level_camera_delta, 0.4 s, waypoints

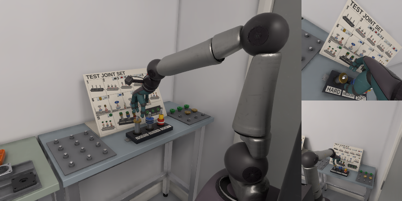R -44 323 794, -1 100 0, -49 -1 87, 47, tips 15 16 124, 24 78 126, 6 78 125, -10 41 65, -22 39 59. Base. Camera 428, 1 32 95, 100 -3 0

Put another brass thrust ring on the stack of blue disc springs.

R608475603500518499501t500500500i500501500m500499500r500499500l501500499
